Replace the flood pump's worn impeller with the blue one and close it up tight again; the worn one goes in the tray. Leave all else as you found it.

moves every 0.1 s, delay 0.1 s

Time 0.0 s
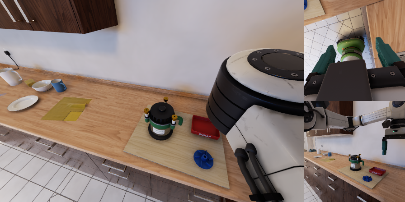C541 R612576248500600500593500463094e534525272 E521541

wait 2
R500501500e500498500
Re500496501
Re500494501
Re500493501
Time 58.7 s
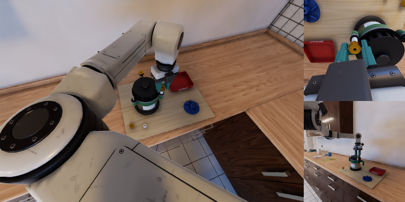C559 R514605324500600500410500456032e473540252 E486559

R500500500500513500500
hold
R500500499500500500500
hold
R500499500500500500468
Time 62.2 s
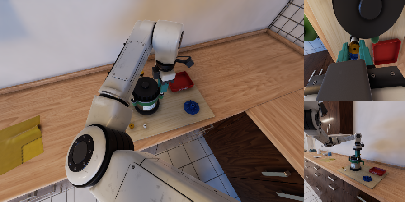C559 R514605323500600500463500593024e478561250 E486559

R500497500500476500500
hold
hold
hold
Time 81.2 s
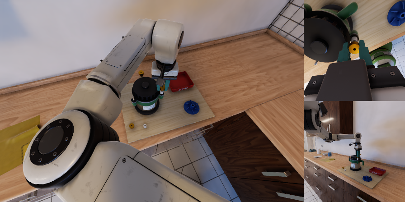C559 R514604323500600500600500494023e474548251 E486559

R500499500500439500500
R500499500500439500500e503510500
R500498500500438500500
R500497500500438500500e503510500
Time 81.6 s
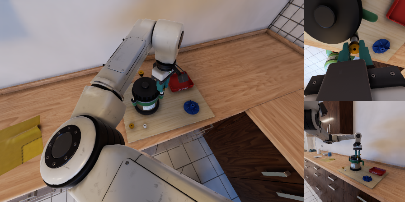C559 R514604323500600500559500581023e475552251 E486559

R500496500500439500500
R500496500500439500500e504511500
R500496500500439500500e504511499
R500498500500439500500e505513499
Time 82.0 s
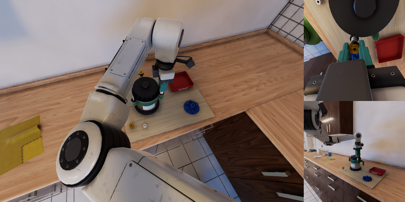C559 R514603324500600500473500596023e477557251 E486559

R501500500500452500500
R501500499500476500500
hold
hold
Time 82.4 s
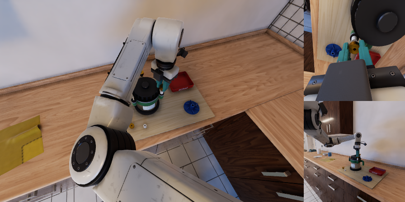C559 R514603323500600500427500568023e478562251 E486559

hold
R500496500
R501492501500503500500
R508486503500515500500e496480508
R515485506500529500500e495470513
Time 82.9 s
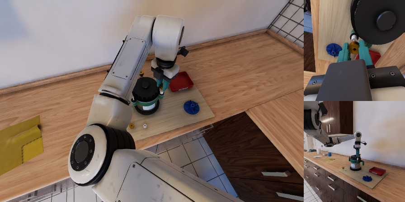C559 R514602324500600500428500569023e478561251 E486559

R523497510500540500500e502479518
R528514513500546500500e510496520
R529531513500551500500e513506518
R526542511500554500500e514511515
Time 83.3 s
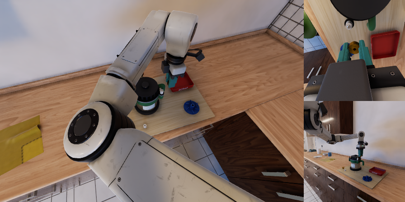C559 R524603328500600500483500599023e479553258 E486559

R523549510500556499500e515515513
R521551510501556499500e517520511
R519552509501556500500e517520510
R517552507501556500500e517516511
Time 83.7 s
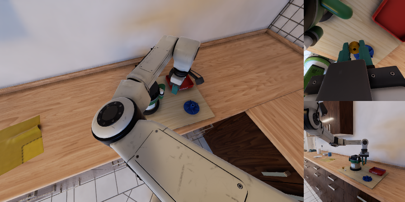C559 R534624333500600500560500580023e486560264 E486559

R511546504500549500500e513512508
R505537502500539500500e509510504
R502527501501522500500e506509502
R501518500501508500500
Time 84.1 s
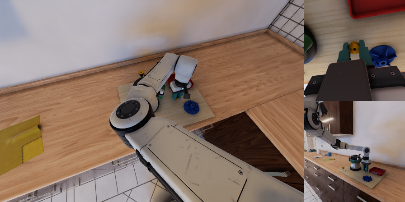C559 R538643334500600500596500527023e492565268 E486559

R500508500
hold
hold
R500501500500500500515
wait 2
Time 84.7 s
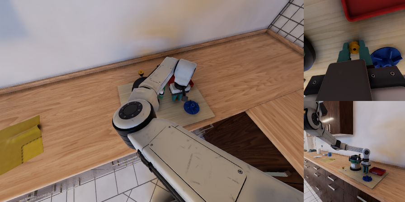C559 R538646334500600500597500524023e493567268 E486559

hold
hold
R500499499
R500493499500499500500
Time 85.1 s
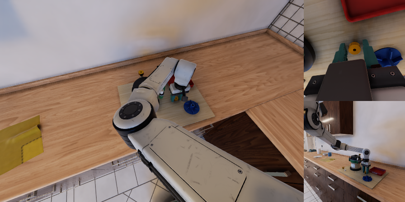C559 R538646334500600500597500524038e493567268 E486559

R500482500500497500500
R499467500500486500500
R498454499500469500500e491484499
R496446498500457500500e489481498
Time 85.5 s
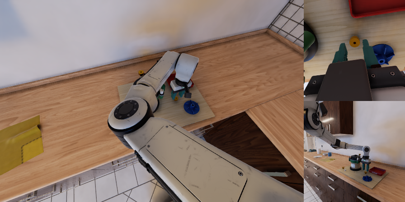C559 R538636334500600500592500538038e491565267 E486559

R493442497499453500500e488481497
R487443494499454500500e487483494
R480445491500456500500e484483489
R470457486500466500500e481486481
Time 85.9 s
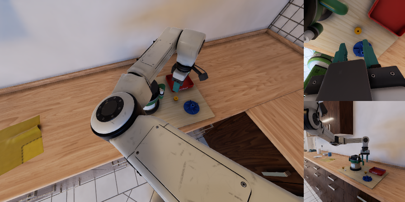C559 R534612332500600500549500587038e486557266 E486559

R459475481499480500500e478491472
R458491480499491500500e479496468
R466500484500497500500e485500473
R479503490500499500500e491501482
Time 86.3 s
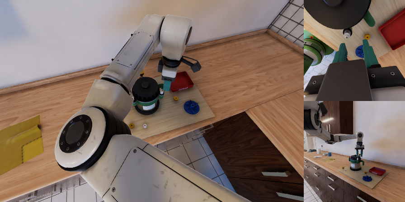C559 R518603325500600500523500597038e477553255 E486559

R491503496
R498501499
hold
hold
R500507500500500500496
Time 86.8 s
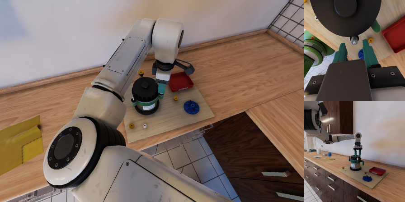C559 R514604323500600500523500597038e475553251 E486559

R500515500
R500519500
R500517500
R500510500
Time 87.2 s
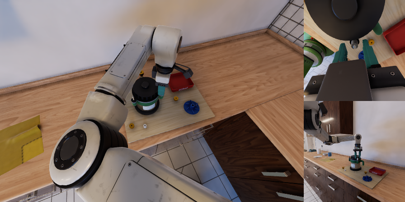C559 R514609323500600500523500597038e476556250 E486559

hold
hold
hold
hold
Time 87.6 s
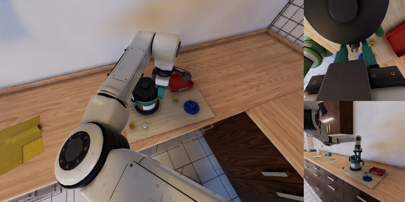C559 R514612324500600500523500597034e476558250 E486559

hold
R501500500500500500466
hold
hold
hold
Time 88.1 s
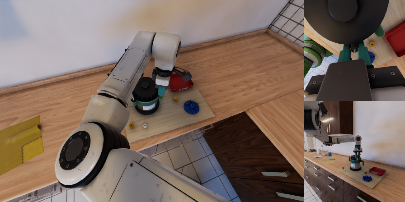C559 R514612324500600500523500597021e476558250 E486559

hold
hold
R500494499
R500485499
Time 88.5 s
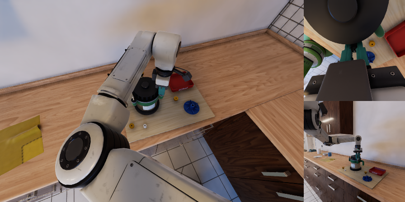C559 R514612324500600500523500597014e476558250 E486559

R500478500
R500476500e497485504
R497481492500508500500
R492491477500521500500
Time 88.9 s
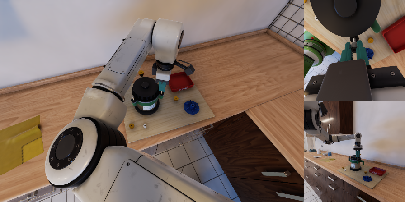C559 R514603323500600500524500597014e475554251 E486559

R487505463500535500500
R484518454500547500500e484502453
R486533456499548500500e488507453
R489548467499541500500e496515464
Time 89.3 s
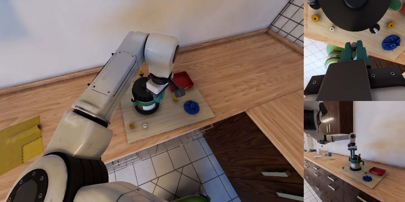C559 R508607307500600501572500570014e470553237 E486559

R494560479500533500500e502520475
R496564487500526500500
R497559492500519500500
R499551496500511500500
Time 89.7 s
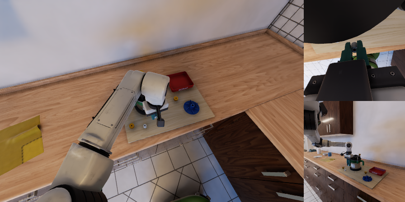C559 R505632299500600500595500531014e470561225 E486559

R499538498500505501500
R499525499
R500513500
hold
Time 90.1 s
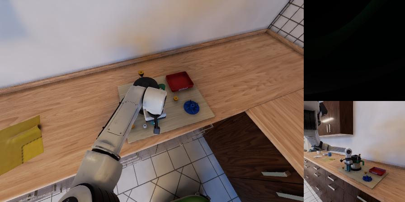C559 R505647298500600500597500524014e473569224 E486559

hold
R500501500500500499528
hold
hold
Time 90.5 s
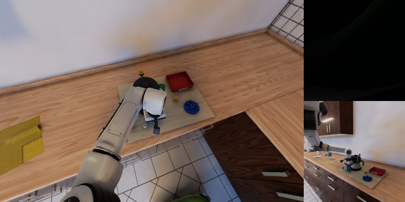C559 R505647298500600500597500524014e473570224 E486559

hold
hold
hold
hold
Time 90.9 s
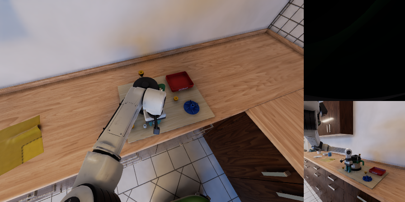C559 R505648298500600500597500524036e473570224 E486559

hold
R500497500
R500486500500501500500e495490501
R500473499500506500500
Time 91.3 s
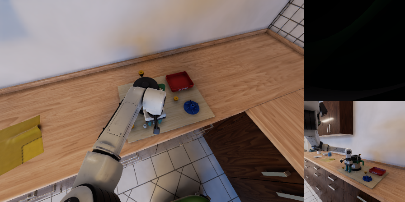C559 R505647298500600500597500524042e473570224 E486559

R501456498500524501500
R502444495500542500500
R503438491500551500500e483450498
R504439489500553500500e486450497
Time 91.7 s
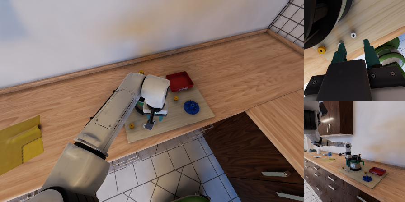C559 R505627297500600500598500482042e468557225 E486559

R503443492500553500500e492464497
R501449499499553500500e495476499
R495463515499553500500e500489512
R489478532500552500500e503498522
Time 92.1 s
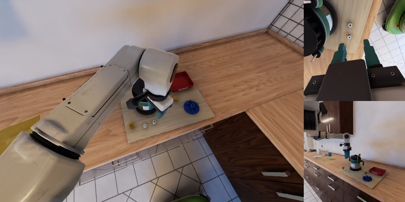C559 R506604295500600500557500418042e464541224 E486559

R484490546500551499500e506500532
R482497553500551500500e509494541
R482500557500550500500
R481500556501549500500e515499544
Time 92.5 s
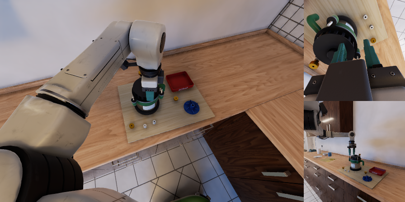C559 R500600315500600500485500401042e466539236 E486559

R481500555501548500500e517502541
R481501554501548501500e520498543
R483501550501544501500e522500542
R486501540501535501500
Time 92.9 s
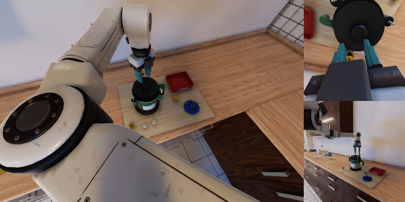C559 R492600338500600499425500434042e474538255 E486559

R491502526501524501500
R495501513501512501500
hold
R499500500
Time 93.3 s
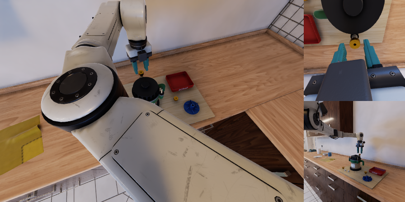C559 R489600347500600500409500459042e480538265 E486559

hold
hold
R500504500
R500509500
R500513500
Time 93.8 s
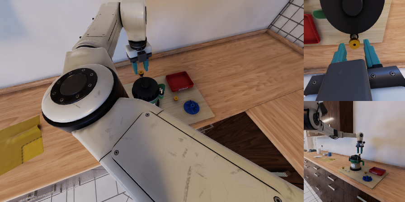C559 R489601347500600500409500458042e480539265 E486559

R500512500
R500507499
hold
hold
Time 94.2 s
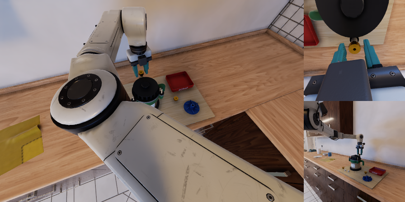C559 R489605347500600500409500458042e481541265 E486559

hold
R501500500500500500460
R501500500500500500460
R500500500500500500460
R500499500500500500461
hold
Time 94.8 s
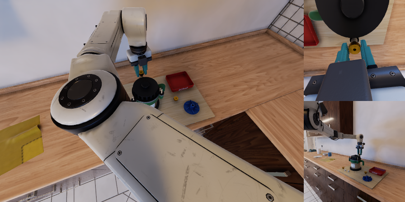C559 R489605347500600500409500458026e481541265 E486559

hold
R500499500500488500500
R500499500500465500500
R500499500500447500500e500500499
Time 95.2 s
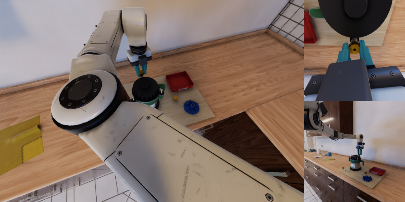C559 R489605347500600500415500447024e481542265 E486559

R500499500500440500500
R500499500500439500500
R500499500500438500500e501502501
R500499500500438500500
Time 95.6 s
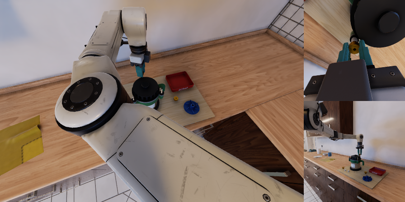C559 R489605347500600500486500401023e481543265 E486559

R500499500500439500500
R500499500500439500500e500502499
R500499500500439500500
R500499500500438500500
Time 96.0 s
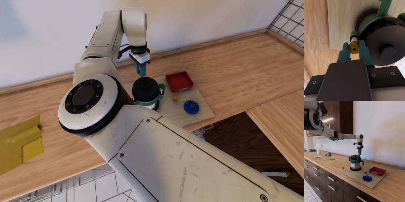C559 R489605347500600500569500427023e481544265 E486559

R500499500500438500500e500501498
R500499500500439500500
R500499500500439500500
R500499500500439500500
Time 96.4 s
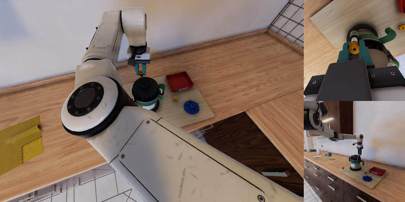C559 R489605347500600500600500508023e481545265 E486559

R500499500500439500500e500502498
R500499500500438500500
R500499500500438500500
R500498500500439500500
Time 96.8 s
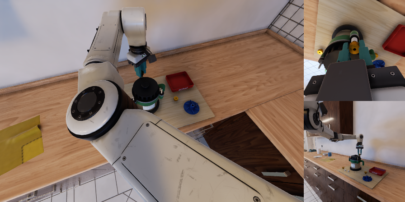C559 R489605347500600500555500583023e482547265 E486559

R500496500500439500500e501503500
R500496500500438500500e500500500
R500495500500438500500
R500495500500439500500
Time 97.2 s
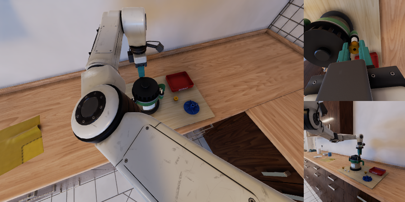C559 R489605347500600500469500595023e482549265 E486559

R500495500500439500500
R500496500500450500500e501501501
R500496500500473500500e500498501
hold
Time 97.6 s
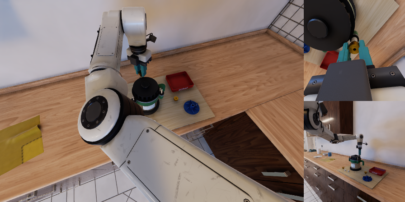C559 R489605347500600500412500547023e483552265 E486559

hold
R500497500500502500510
R500499500500504500509
R500499500500505500500
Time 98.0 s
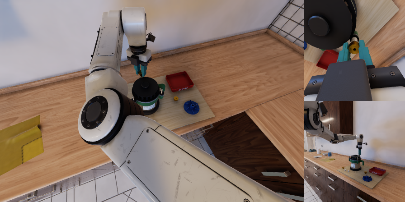C559 R489605347500600500410500545023e483552265 E486559

R500500499500510500500
R500501499500529500500
R500501499500548500500
R501500499500558500500e497492500
